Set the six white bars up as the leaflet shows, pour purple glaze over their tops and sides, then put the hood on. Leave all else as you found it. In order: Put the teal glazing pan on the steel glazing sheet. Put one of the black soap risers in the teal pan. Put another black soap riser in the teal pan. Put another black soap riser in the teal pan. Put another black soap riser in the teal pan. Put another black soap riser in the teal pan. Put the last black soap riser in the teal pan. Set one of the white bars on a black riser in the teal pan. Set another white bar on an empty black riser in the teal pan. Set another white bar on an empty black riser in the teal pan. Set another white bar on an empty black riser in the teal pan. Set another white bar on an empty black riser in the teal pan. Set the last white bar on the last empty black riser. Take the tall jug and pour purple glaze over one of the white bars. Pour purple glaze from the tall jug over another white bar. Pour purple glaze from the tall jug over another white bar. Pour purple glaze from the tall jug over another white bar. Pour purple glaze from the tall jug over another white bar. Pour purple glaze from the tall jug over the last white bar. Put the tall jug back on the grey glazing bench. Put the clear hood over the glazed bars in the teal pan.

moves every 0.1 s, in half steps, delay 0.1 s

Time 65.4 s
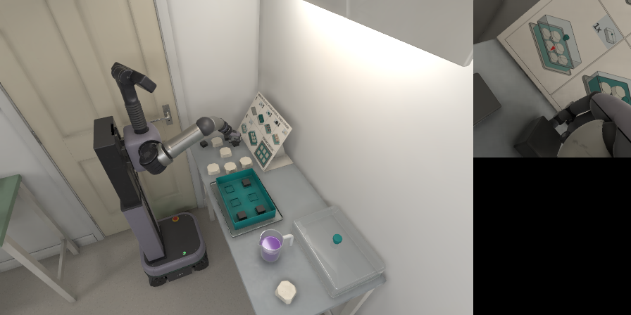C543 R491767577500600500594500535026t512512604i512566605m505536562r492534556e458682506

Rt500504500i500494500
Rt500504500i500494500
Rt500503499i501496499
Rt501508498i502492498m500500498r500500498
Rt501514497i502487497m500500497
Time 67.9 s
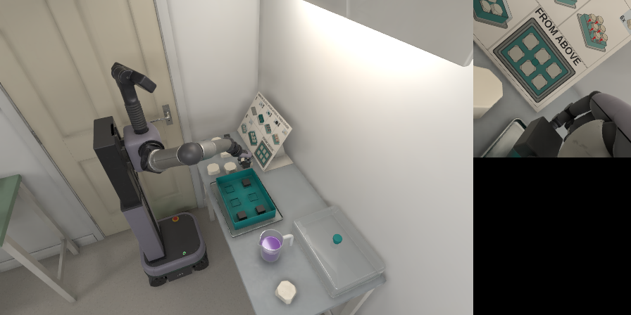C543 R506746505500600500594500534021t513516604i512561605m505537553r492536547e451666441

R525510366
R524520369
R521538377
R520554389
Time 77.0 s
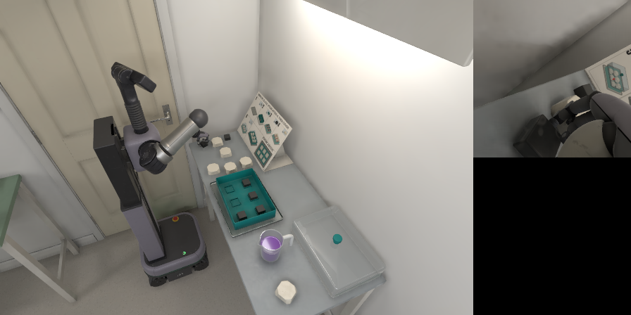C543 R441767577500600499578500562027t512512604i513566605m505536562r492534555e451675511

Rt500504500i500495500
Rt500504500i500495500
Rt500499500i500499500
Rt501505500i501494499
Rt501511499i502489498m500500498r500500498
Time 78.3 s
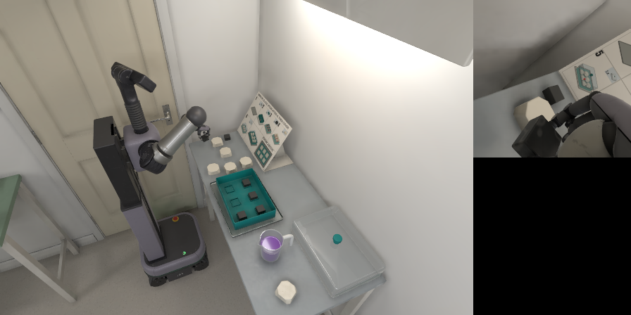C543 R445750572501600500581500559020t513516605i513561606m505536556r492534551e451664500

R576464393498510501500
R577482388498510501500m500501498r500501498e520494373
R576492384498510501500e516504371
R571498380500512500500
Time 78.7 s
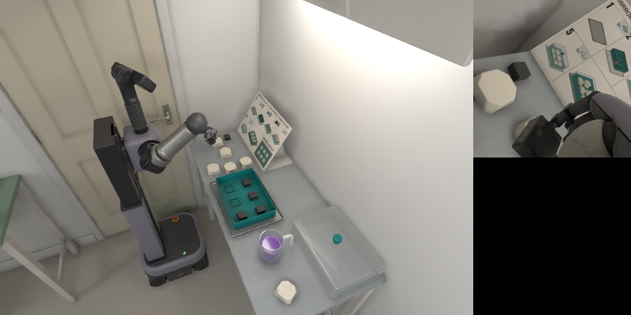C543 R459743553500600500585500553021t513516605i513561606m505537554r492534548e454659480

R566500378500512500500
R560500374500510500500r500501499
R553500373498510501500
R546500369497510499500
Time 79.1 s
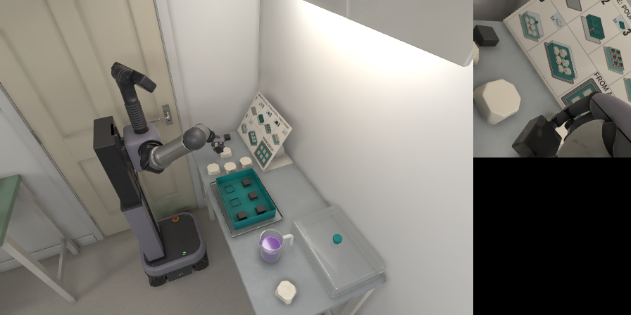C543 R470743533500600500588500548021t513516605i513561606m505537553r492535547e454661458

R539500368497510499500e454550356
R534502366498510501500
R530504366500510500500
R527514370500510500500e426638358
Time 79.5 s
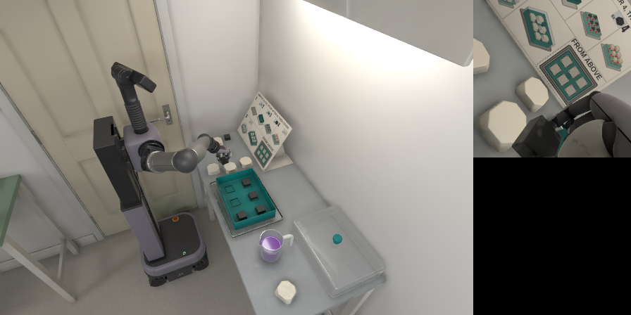C543 R477743510500600500590500543021t513516605i513561606m505537553r492536547e447668434

R523526376500510500500e419686372
R518552389498510501500e422722402
R515576406498510501500e418708439
R510586433496508502500e434646469
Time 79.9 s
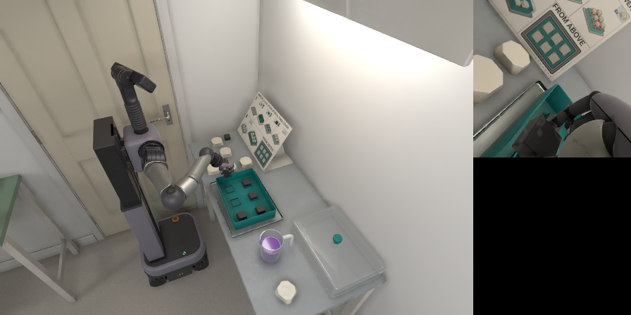C543 R481748490500600501592499538021t513516605i513561606m505537553r492536547e434695411

R507584455496508500500
R504558476
R500532491497504499500
hold
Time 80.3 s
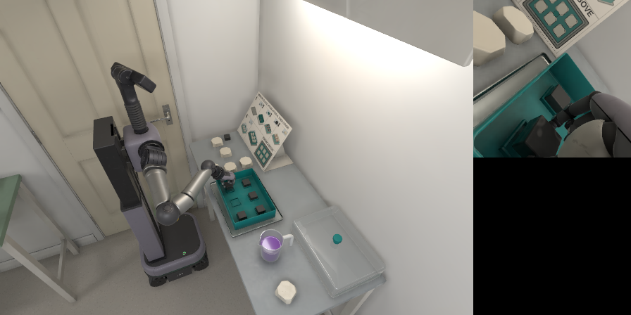C543 R483760483500600500594500535021t513516605i513561606m505537553r492536547e426714408

hold
hold
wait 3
R502498504
hold
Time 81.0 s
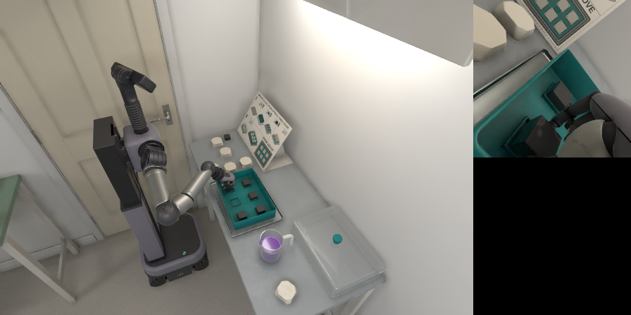C543 R483761483500600499594500534021t513516605i513561606m505537553r492536547e426714408

R502498504
hold
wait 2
R499502503500502500500
R501504502
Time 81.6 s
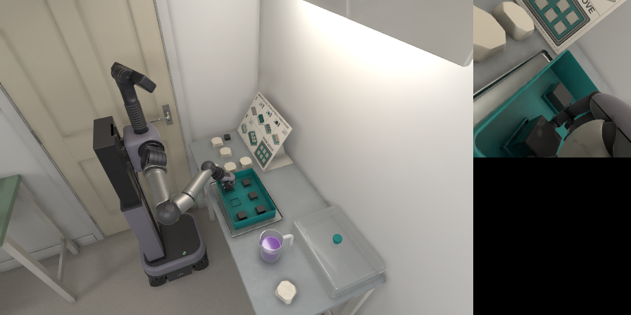C543 R483761483500600499594500534021t513516605i513561606m505537553r492536547e426713408

R501508502500502500500
R501512502
R499514503
R499514503
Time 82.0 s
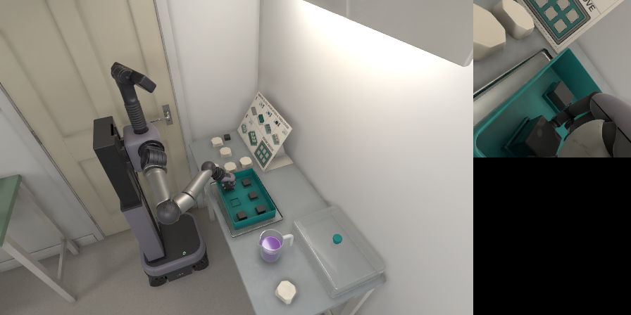C543 R483762483500600499594500533021t513516605i513561606m505537553r492536547e427713408

R499514503
hold
hold
hold
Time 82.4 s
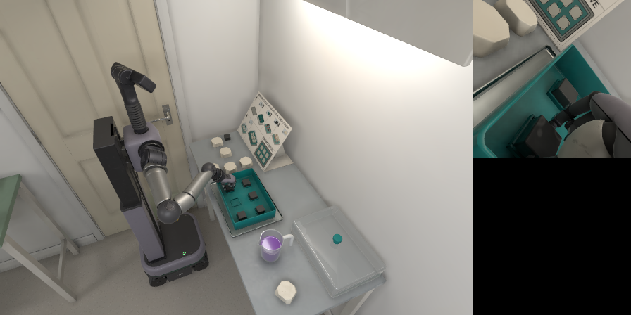C543 R483765483500600499594500533021t513516605i513561606m505537553r492536547e427712408

Rt500513497i501486497
Rt500506499i501494499
R499498503t500499500i500501500
R499492503t500498500i500502500
R499468507500502500500t500497500i500503500
R500442518t500496500i500504500
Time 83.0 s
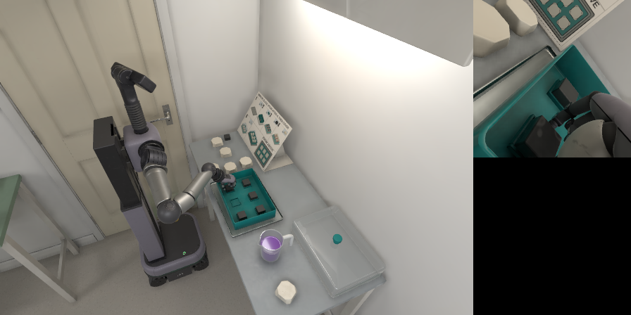C543 R483764483500600499594500533024t512514605i512563606m505537553r492536547e428712408

R499418545499502503500t500493500i500508500m500499503r500499503
R498408574499504503500t500495500i500506500m500499506r500499504
R496420604497504504500m500499506r500499504
R494440627500504504500m500500505r500499505e595322625
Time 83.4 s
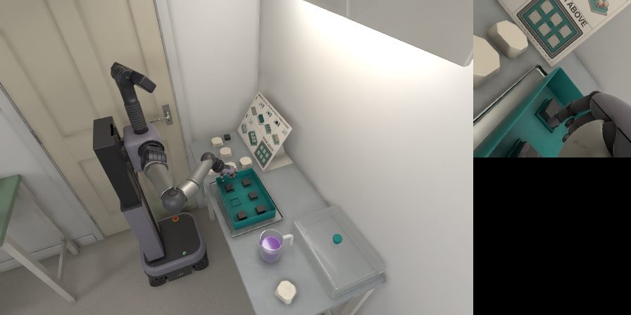C543 R483751490499600499595501531033t512508605i512570606m505536557r492535550e435698411

R492464641500504504500m500500504r500499504e591362649
R492478650500502504500r500499504e583402660
R489490654500502504500r500500502
R489496654
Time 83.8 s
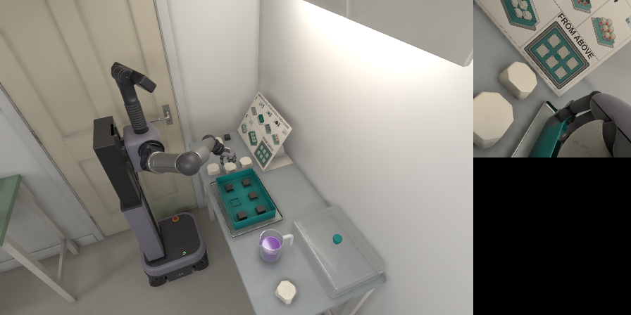C543 R482745512497600498596503529033t512508604i512571606m505536562r492533555e450672434

R488500652502502504500
R490500651502502504500
R490500651502504504500
R490498651
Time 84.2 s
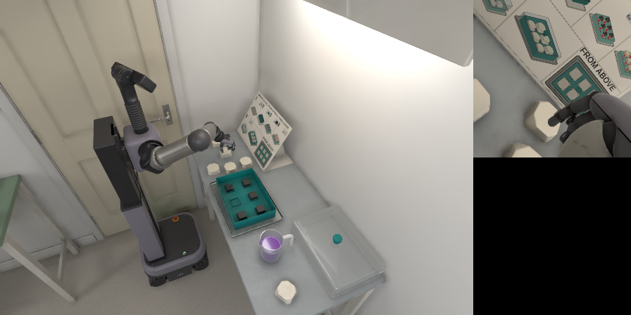C543 R481745537495600498596506527033t512508604i512571606m505536562r492534555e458665460

R487498650499502503500
R489500649499502503500
R489502649500502504500
R491506648502504504500
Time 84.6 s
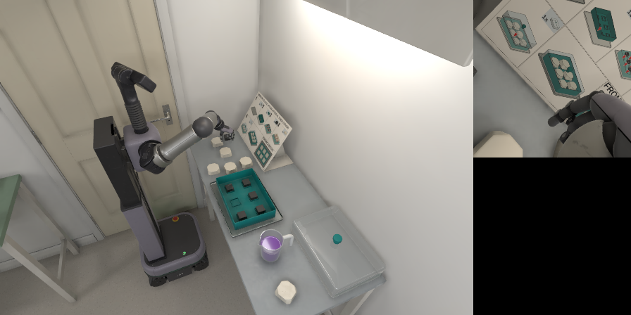C543 R480745559493600497596508526033t512508604i512571606m505536562r492534555e459667484

R490512647
R490522638501504502500
R491534613
R495544582501502502500
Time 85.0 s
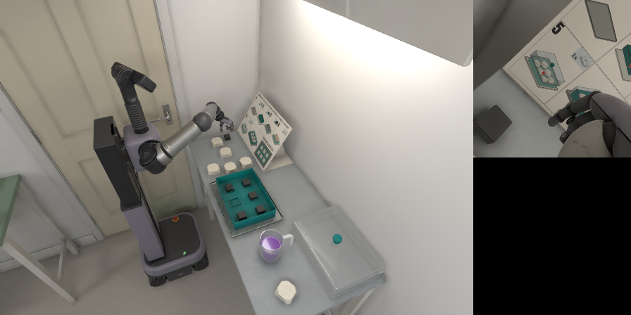C543 R478748585490599497597510523033t512508604i512571606m505536562r492534555e455676506

R498534547
hold
hold
hold
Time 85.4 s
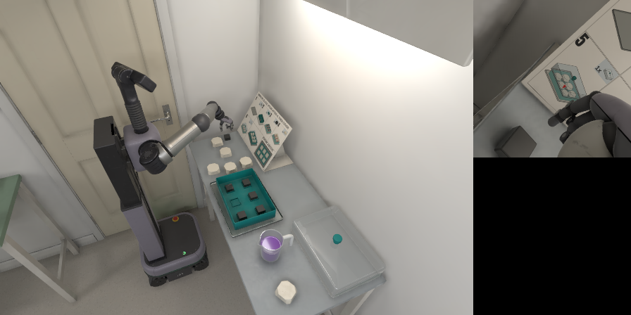C543 R477753594489599498597511523033t512508604i512571606m505536562r492534555e451684516

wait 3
R499500498
R498500496
hold
hold
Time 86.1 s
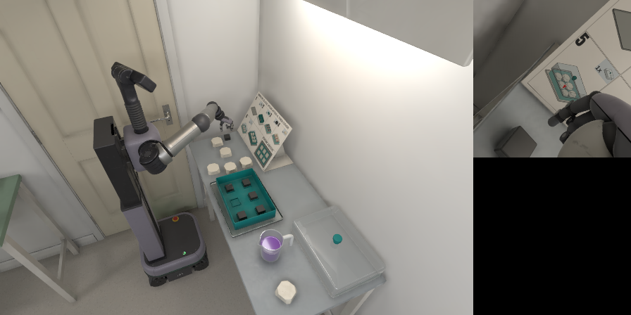C543 R477753593490599498597511523033t512508604i512571606m505536562r492534555e452685516

R499498498
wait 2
R499516498t500502500i500499500
R497534499t501507500i501494500m500500499r500500499
R498552501t500502500i500499500m500500501r499500500
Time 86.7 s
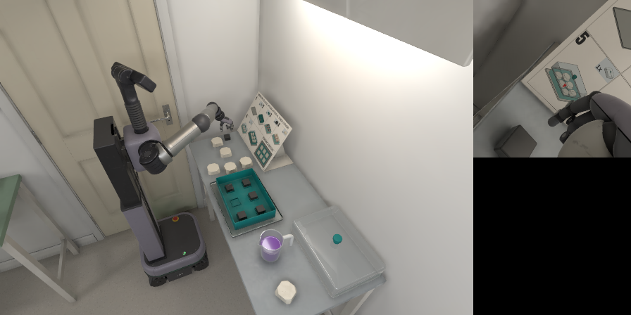C543 R477754593490599498597511523032t512508604i513570606m505536562r492534555e452685516

R498556501t500508499i500493499m500500499r500500499
R498554501t500498500i500502500m500500501r500500501
R496546500i500502500
R497532499
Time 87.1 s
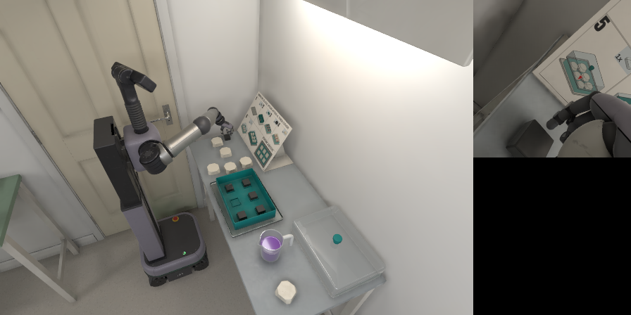C543 R477763593489599498597511523026t513513604i513566605m505536562r492534555e452689517

hold
hold
hold
hold
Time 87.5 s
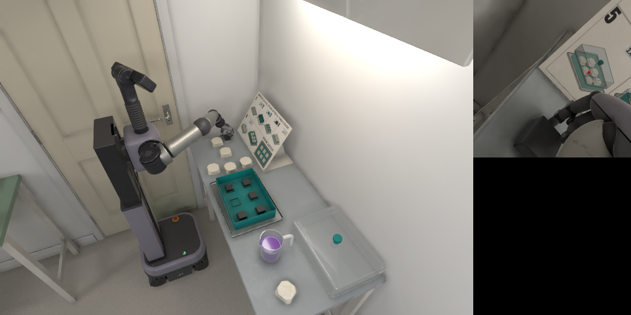C543 R477766593490599498597511523030t513510604i513569605m505536562r492534556e452692518

Rt500505500i500496500
Ri500495500
Rt500505500i500495500
Rt500504500i500495500
Rt500504500i500495500
Rt499500500i500499500
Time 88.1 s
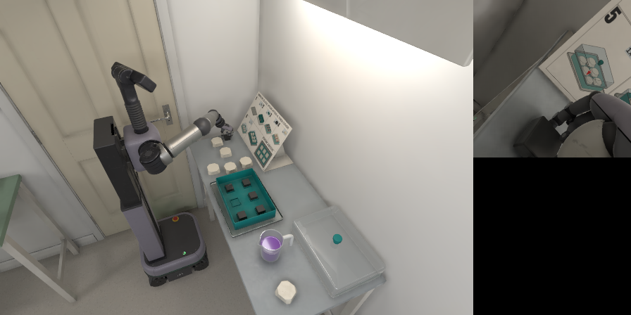C543 R477766593490599498597511523022t513515605i513563606m505536562r492534556e452692518

Rt500505499i500494499m500500499r500500499
Rt500511498i501489498m500500497r500500497
R497494499499502498500t501515497i501486497
R498470496499508498500i502486497m500500497
R498442487500516500500t501515497i502485497m500500497r500500498
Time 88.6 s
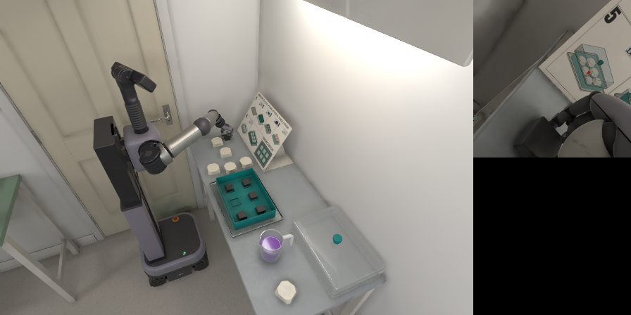C543 R477766593490599498597511523021t512516604i512562605m506536560r492534554e452691518

R501418464500526500500r500500498
R505408436500532500500m500500497r500500498
R507416408500536500500r500500498
R510432387500538500500
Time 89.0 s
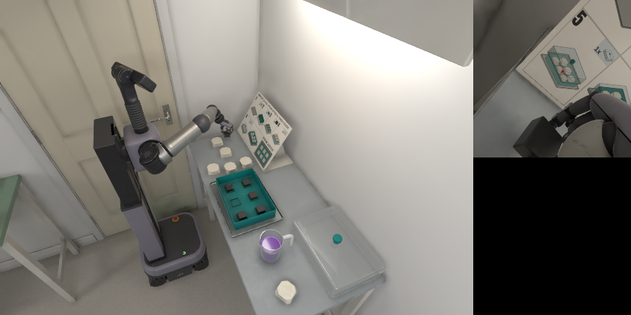C543 R477757590490599499599510513020t512516604i513562605m506536557r492534552e453684515

R511454373500538500500m500500498r500500498
R511470364500538500500
R511484360498540501500
R511492360498540501500t502515497m500501498r500501498
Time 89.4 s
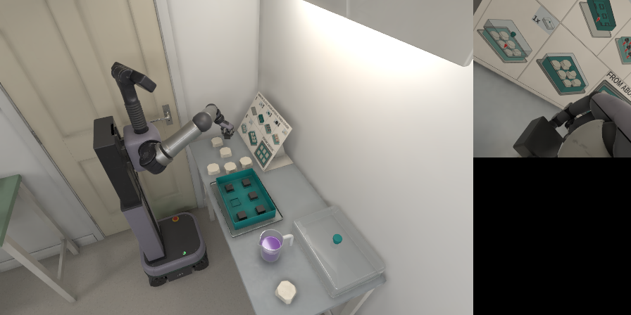C543 R479747572490600502599510492020t512516604i513562605m506536555r492534550e456672500

R511498360498540501500
R511500360498540501500
R511500360498540501500
R511500360500538500500t501515497m500501500r500501499
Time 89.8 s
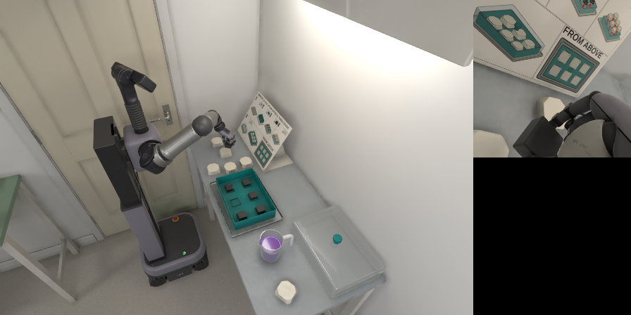C543 R482746547491600504594510468021t513516604i513562605m506537553r492535547e458666484

R511500360500538500500
R509500361498538501500
R510498362498540501500
R510498362498540501500
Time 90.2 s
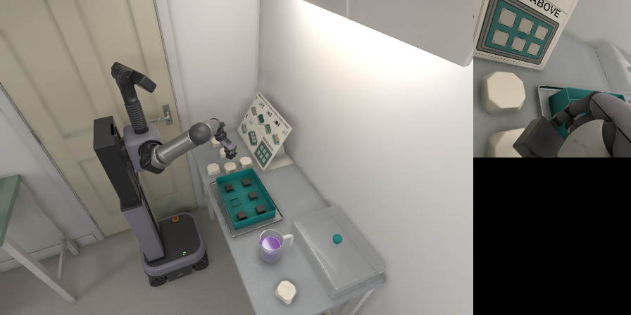C543 R484746524492599506585510448021t513516604i513562605m506538553r492536547e458664467

R510498362500540500500
R510500362500538500500
R510502362500538500500
R511504364498538501500e462534392
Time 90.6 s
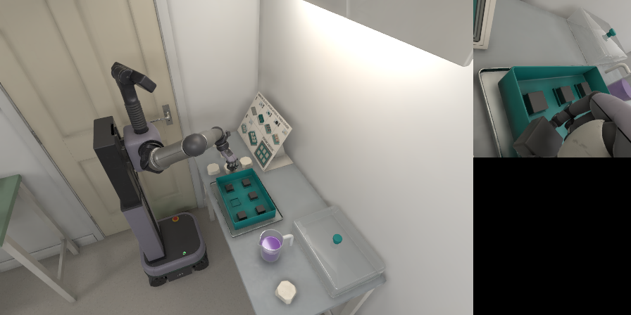C543 R487745501493599508571511430021t513516604i513562605m506538553r492536546e454664449

R510510367498538501500
R510518367498538501500
R509536374498538501500
R508552386498538501500
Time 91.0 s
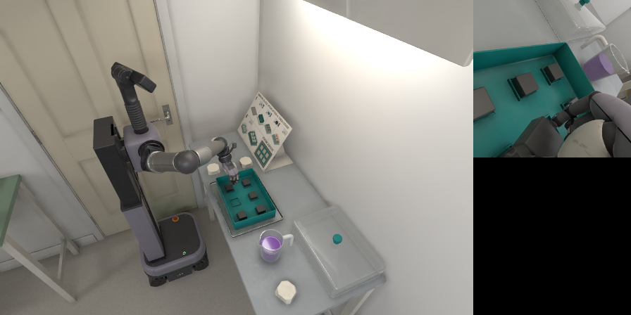C543 R489747478495599510554511417021t513516604i513562605m506538553r492536546e447671432

R506564415497534499500
R506566446497526499500
R501548475497516499500
hold
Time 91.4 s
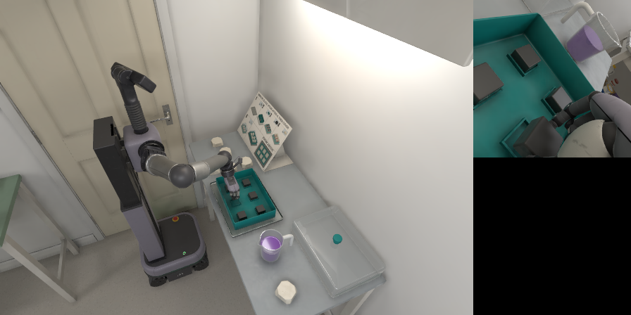C543 R490755463496599510539511408021t513516604i513562605m506538553r492536546e444678424

R499508498500504500500
hold
hold
hold
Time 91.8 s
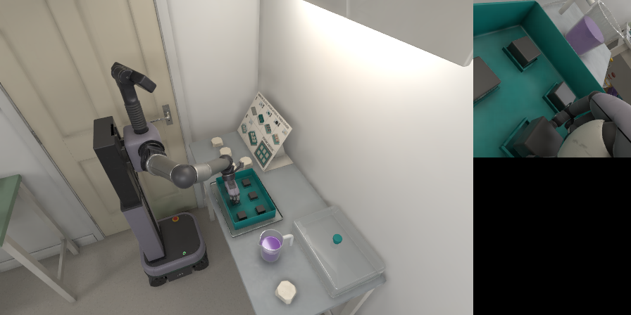C543 R491760461497599510534510406021t513516604i513562605m506538553r492536546e445679424

hold
hold
R500498504
hold
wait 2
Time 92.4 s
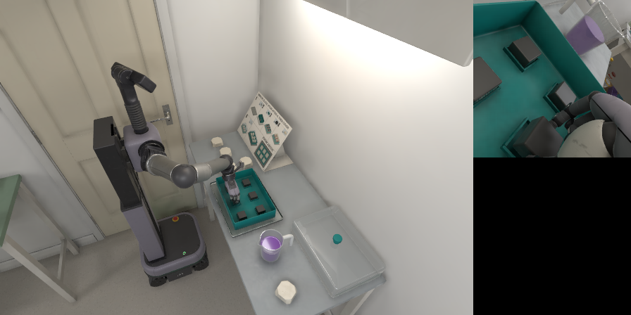C543 R491760461497599510534511406021t513516604i513562605m506538553r492536546e446679424

hold
R498500501
R498502501
R498506501500502500500
R498510501
R498512501
R498512501
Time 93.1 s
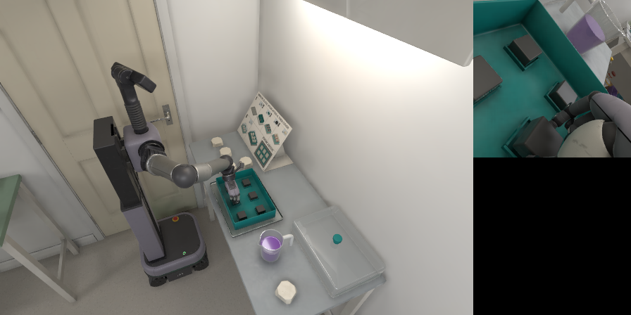C543 R491761461497599510533511406021t513516604i513562605m506538553r492536546e446679425

R498512501
R498514501
R498514501
hold
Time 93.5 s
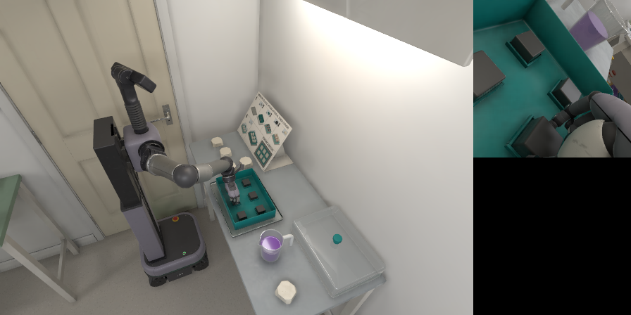C543 R491763461497599510533511406021t513516604i513562605m506538553r492536546e447680425

R498498501
R499498503
hold
hold
hold
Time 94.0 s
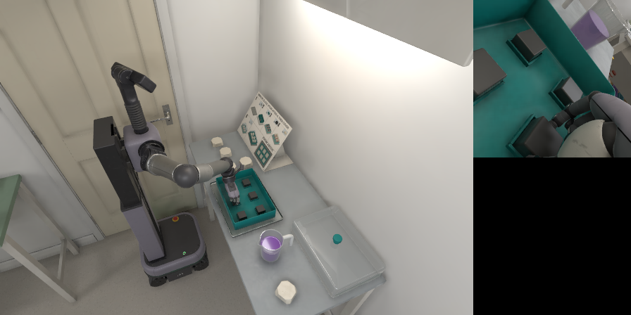C543 R491764461497599510533511406021t513516604i513562605m506538553r492536546e447680425

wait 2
R500498500
R502498499
R504500498
R502504499
R500506500
hold
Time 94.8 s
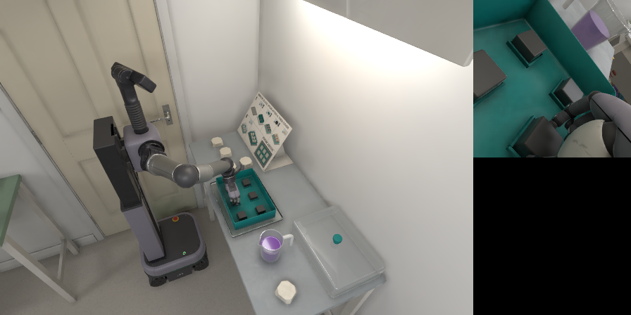C543 R491764461497599510533511406021t513516604i513562605m506538553r492536546e447680425

hold
Rt500514497
Rt500507499i501493499
R498500501t501500500i500501500
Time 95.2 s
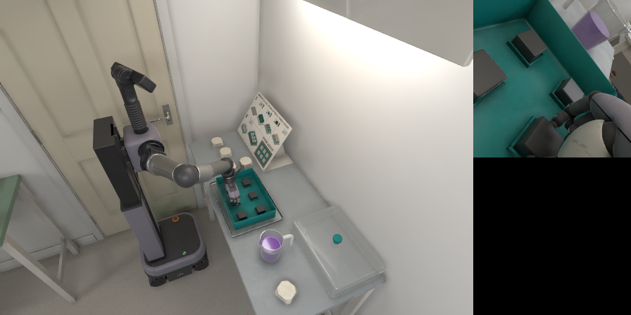C543 R491764461497599510533510406021t513516604i513562605m506538553r492536546e447680426

Rt500498500i500502500
R499494503t500498500i500503500
R498470505499498498500t500497500i500504500
R498442514497498499500t500492500i500510500m500499503r500499503
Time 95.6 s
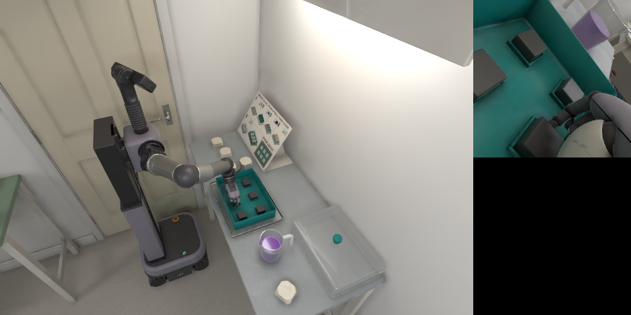C543 R491764461497599510533511406025t513514604i513564605m506538553r492536546e447680426

R493420541495498498500t500484500i500516500m500499506r500498505
R490412571495498498500t500481499i500519499m500498506r500498507
R485432604495498498500t500485499m500499506
R483458628495498498500r500500504
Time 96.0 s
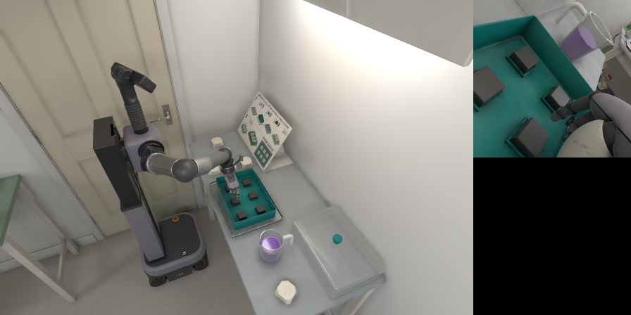C543 R490752468498600508534508406050t513497604i512582605m506536558r492534552e447675428

R483482641493496499500t500497500m500500503
R482494648
R480500649496496500500r500500501
R478502650496498500500
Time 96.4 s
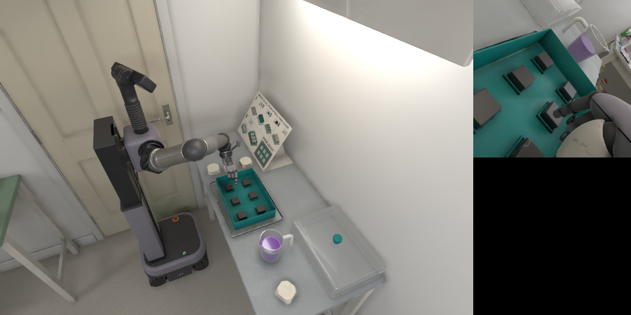C543 R488748487499600504536504407057t513492604i512586605m506536562r492534555e455667447

R477502648496496500500
R477506644496496497500
R481516622
R485524594497498499500
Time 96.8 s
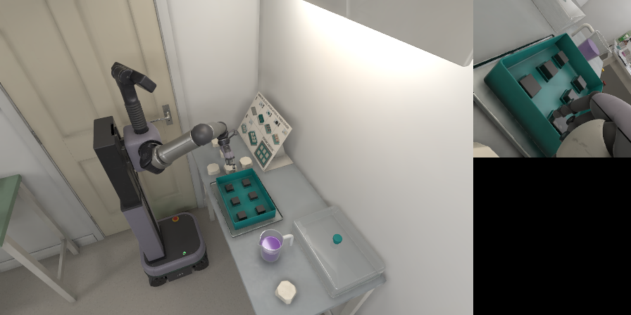C543 R485749514500600501537501407057t513492604i512586605m506536562r492534555e460666471

R490520558
hold
hold
hold
